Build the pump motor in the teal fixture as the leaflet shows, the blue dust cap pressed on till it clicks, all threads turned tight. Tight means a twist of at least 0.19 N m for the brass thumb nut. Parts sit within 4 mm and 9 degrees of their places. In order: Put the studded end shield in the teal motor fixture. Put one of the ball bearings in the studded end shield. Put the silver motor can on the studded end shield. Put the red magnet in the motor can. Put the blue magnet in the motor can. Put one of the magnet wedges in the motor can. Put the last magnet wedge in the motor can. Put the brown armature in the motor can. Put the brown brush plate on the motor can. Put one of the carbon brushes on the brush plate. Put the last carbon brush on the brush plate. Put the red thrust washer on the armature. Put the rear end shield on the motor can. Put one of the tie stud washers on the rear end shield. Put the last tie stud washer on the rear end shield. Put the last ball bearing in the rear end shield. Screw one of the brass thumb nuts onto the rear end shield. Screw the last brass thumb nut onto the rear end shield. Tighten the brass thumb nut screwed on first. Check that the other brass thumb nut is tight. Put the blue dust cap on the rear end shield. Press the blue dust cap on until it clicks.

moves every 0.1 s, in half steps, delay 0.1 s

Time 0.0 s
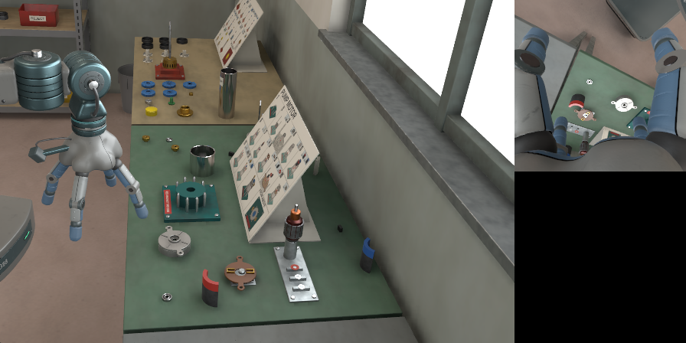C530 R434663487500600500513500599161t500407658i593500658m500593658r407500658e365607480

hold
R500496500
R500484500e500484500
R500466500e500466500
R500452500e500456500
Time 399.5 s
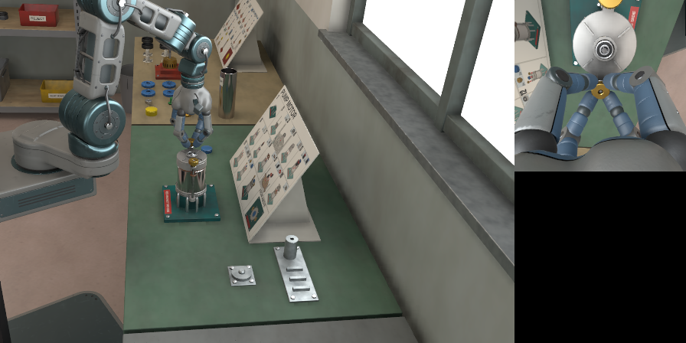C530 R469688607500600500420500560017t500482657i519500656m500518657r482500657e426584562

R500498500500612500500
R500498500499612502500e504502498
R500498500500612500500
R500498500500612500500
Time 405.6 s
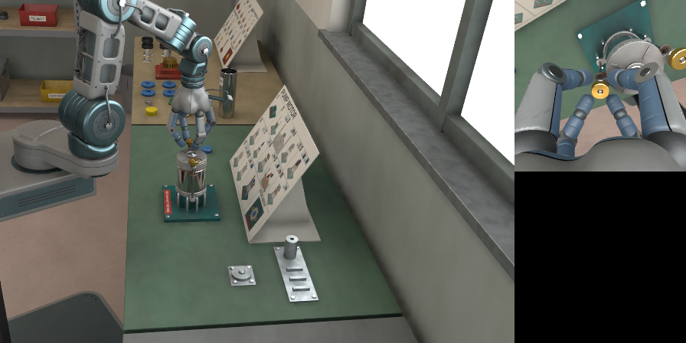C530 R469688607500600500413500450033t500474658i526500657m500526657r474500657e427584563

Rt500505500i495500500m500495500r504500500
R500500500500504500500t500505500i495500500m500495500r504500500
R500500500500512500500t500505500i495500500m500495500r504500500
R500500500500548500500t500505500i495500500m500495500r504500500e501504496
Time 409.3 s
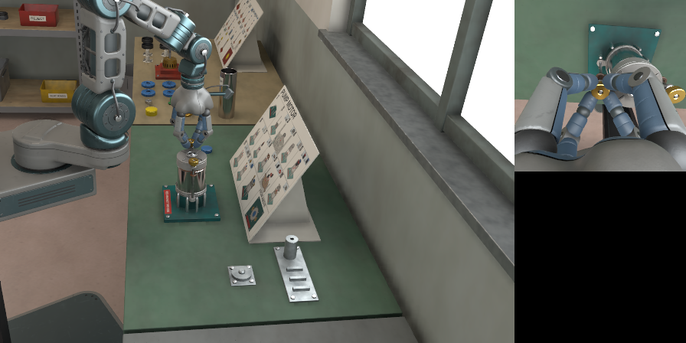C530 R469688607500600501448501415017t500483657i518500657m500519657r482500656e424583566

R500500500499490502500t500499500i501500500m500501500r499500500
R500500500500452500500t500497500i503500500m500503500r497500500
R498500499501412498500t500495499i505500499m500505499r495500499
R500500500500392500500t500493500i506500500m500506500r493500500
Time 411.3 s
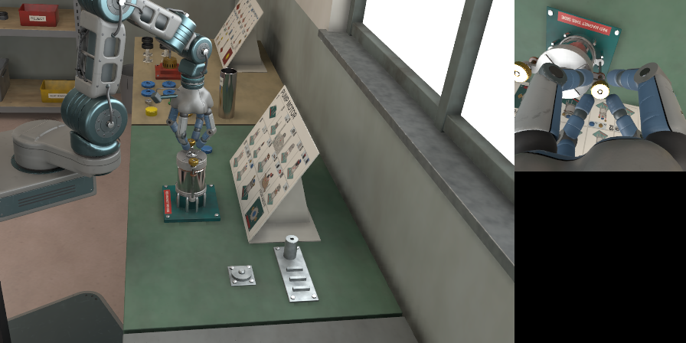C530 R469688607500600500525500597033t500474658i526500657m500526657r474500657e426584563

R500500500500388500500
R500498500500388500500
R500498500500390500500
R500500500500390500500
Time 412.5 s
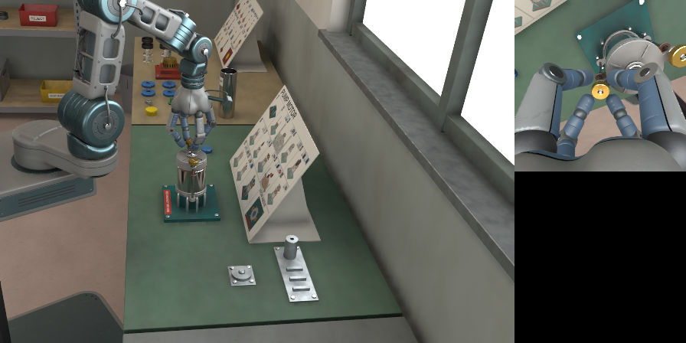C530 R469688607500600500413500451033t500474658i526500657m500526657r474500657e427585562

R500500500500500500500
R500500500
hold
Rt500506499i496500500m500496500r505500500
hold
R500500500500502500500t500506500i495500500m500496500r505500500
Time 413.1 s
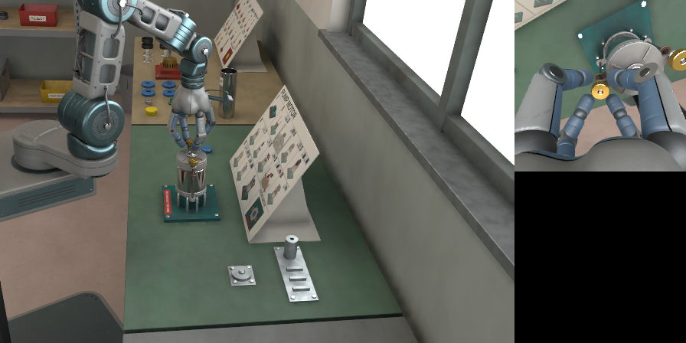C530 R469688607500600500414500449031t500475658i525500657m500525657r475500657e427585562

R500500500500504500500t500504500i495500500m500496500r505500500
R500500500500512500500t500504500i495500500m500496500r505500500
R500500500500548500500t500501500i495500500m500495500r502500500
R500500500500588500500t500504498i494500497m500494497r506500497e501504496
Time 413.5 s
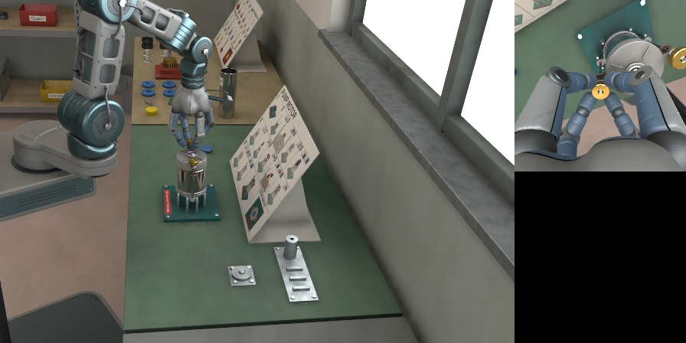C530 R469688607500600500412500453021t500481658i520500658m500521658r480500658e427584563

R500500500500608500500t500511494i483500491m500484491r517500491
R500500500500612500500t500518490i473500484m500474484r527500484
R500500500500612500500t500519489i472500482m500472483r529500482
R500498500500612500500t500518490
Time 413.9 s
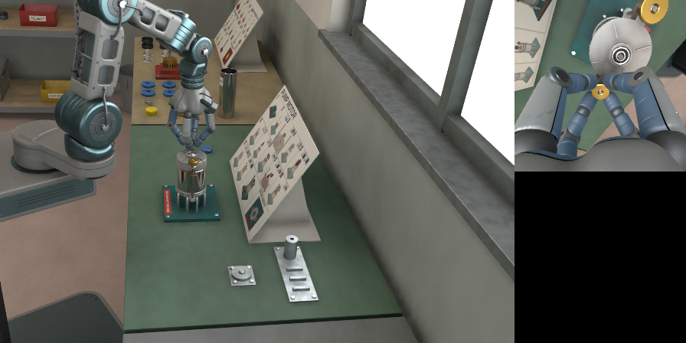C530 R469688607500600500403500523018t500483657i518500657m500519657r482500657e427585562

R500498500500612500500
R499498502500612500500
R499498502500612500500
R502498501500612500500
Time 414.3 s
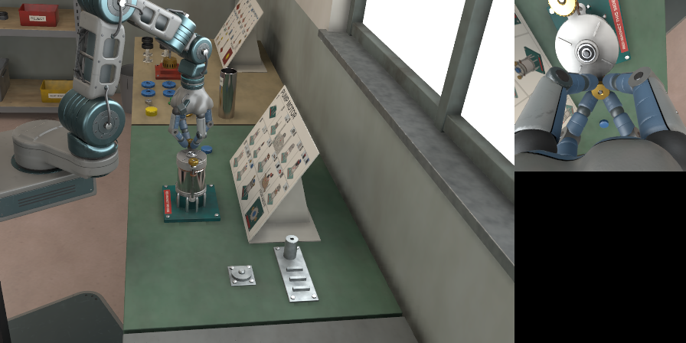C530 R469688607500600500451500587017t500483656i518500657m500519657r482500657e427584562

R502498501499612502500
R502498501500612500500
R500498500500610500500
R500498500500612500500e501502498
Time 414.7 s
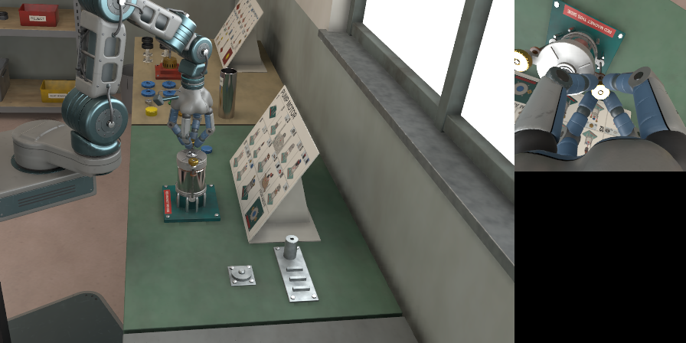C530 R469688607500600500530500595017t500483656i518500657m500519657r482500657e426584563

R502500501500612500500
R502498501500612500500
R502498501500612500500
R502500501500612500500
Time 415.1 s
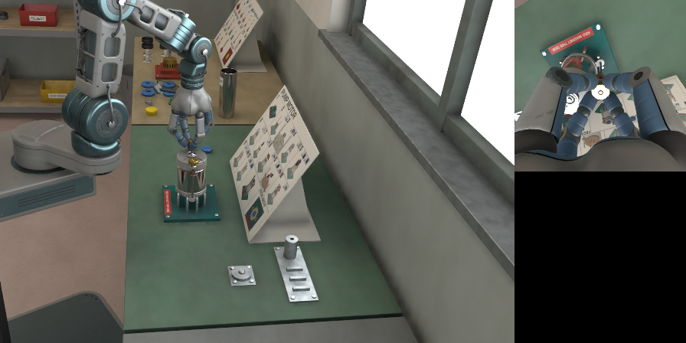C530 R469688607500600500590500543017t500483656i518500657m500519657r482500657e426584564

R500498500500612500500
R501498498500612500500
R503500500500612500500e500500497
R501500498500612500500
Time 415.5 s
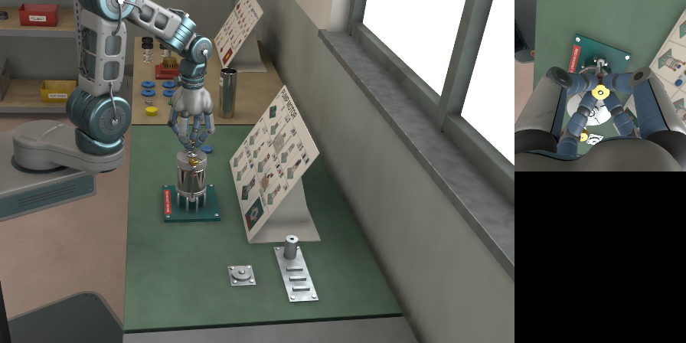C530 R469688607500600500593500463017t500483656i518500657m500519657r482500657e426584565

R501498498500612500500
R500500500500612500500
R501500498500612500500
R501498498500612500500
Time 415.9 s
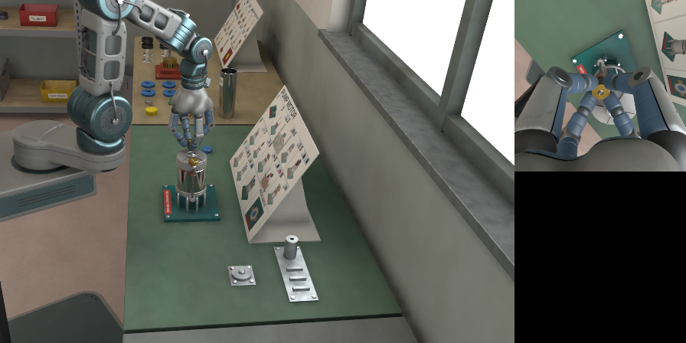C530 R469688607500600500535500407017t500483656i518500657m500519657r482500657e426584565

R500500500498612499500
R500500500498604499500e499498502
R500498500500566500500
R500498497500526500500
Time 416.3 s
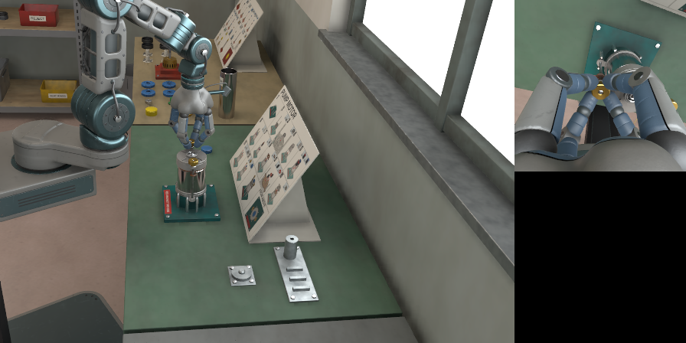C530 R469688607500600500457500410017t500483656i518500657m500519657r482500657e425583566

hold
hold
R500500500500498500500t500513493i479500487m500479488r522500487
R500500500500488500500t500504498i493500497m500493497r508500497
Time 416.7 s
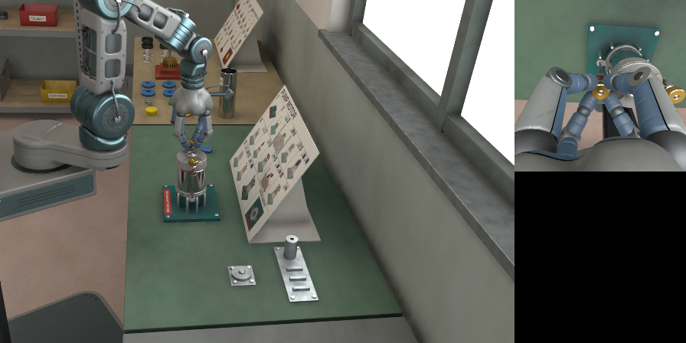C530 R469688607500600500447500415017t500483656i518500657m500519657r482500657e425583566

R498498499500450500500t500499500i501500500m500501500r499500500
R500498500500412500500t500497500i503500500m500503500r497500500
R500500500500392500500t500495500i505500500m500505500r495500500
R500500500500388500500t500494500i506500500m500506500r494500499
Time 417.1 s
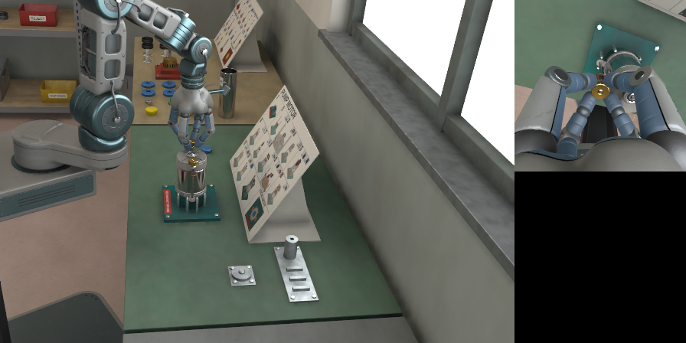C530 R469688607500600500479500402022t500480657i520500657m500521657r479500658e425583565

R500500500500388500500t500494500m500505500
R500500500500388500500t500497500m500502500r497500500
R500500500500388500500i501500500
R500500500502388501500
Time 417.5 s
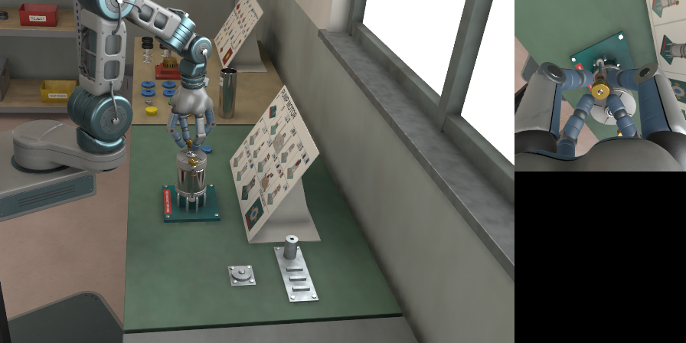C530 R469688607500600500549500413033t500474657i526500657m500526657r474500657e426583565

R500500500502388501500
R500500500500390500500
R500498500500390500500
R500498500500388500500
